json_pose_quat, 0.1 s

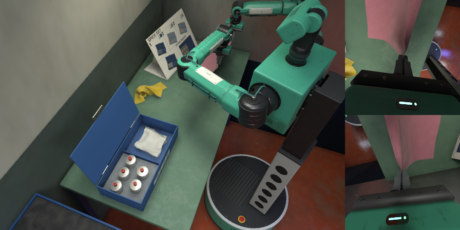R 579 -452 1030, 0 0 -100, 96 29 0, 2. L 506 -202 1029, 0 0 -100, -96 -29 0, 2. Base. Camera -140 946 2135, 41 -46 -78, -75 -66 -1
{"right": {"position": [0.579, -0.452, 1.030], "rotation": [0.003, -0.596, -0.803, -0.001], "gripper": 0.002}, "left": {"position": [0.506, -0.202, 1.029], "rotation": [0.002, -0.803, 0.595, 0.001], "gripper": 0.002}, "base": [0.000, 0.000, 0.000]}

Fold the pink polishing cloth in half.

{"right": {"position": [0.593, -0.442, 1.057], "rotation": [0.003, -0.595, -0.804, -0.001], "gripper": 0.000}, "left": {"position": [0.520, -0.193, 1.056], "rotation": [0.003, -0.803, 0.595, 0.001], "gripper": 0.000}}
